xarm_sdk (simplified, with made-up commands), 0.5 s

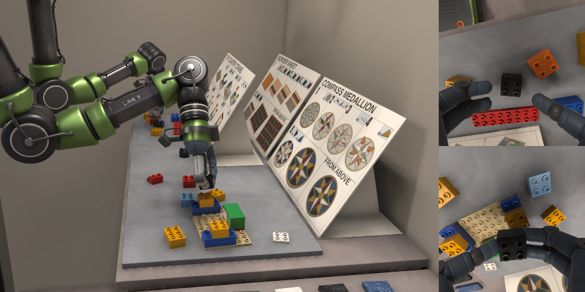R 545 -146 89, 20 2 -98, 8 100 4, 25, tips 0 -21 128, 12 21 130, -12 21 130. L 345 494 52, 0 0 -100, 13 99 0, 47, tips 0 33 129, 12 -32 131, -12 -32 131. Base. Camera 568 -1005 495, 0 94 -34, 100 1 3
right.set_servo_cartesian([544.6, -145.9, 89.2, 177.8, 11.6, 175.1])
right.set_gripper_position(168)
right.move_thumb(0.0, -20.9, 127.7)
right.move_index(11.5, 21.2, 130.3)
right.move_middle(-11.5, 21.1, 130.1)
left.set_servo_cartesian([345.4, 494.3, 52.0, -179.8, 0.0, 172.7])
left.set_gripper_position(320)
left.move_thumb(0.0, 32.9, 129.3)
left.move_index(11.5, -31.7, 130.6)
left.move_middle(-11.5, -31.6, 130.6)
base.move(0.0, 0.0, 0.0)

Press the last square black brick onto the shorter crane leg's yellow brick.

right.set_servo_cartesian([567.9, -254.4, 82.8, 180.8, -0.1, 191.6])
right.set_gripper_position(69)
right.move_thumb(0.0, -2.5, 118.0)
right.move_index(11.5, 4.2, 121.6)
right.move_middle(-11.5, 4.2, 122.2)
left.set_servo_cartesian([345.6, 494.0, 52.1, -179.8, -0.1, 172.7])
left.move_thumb(0.0, 32.9, 129.2)
left.move_index(11.5, -31.8, 130.5)
left.move_middle(-11.5, -31.7, 130.5)
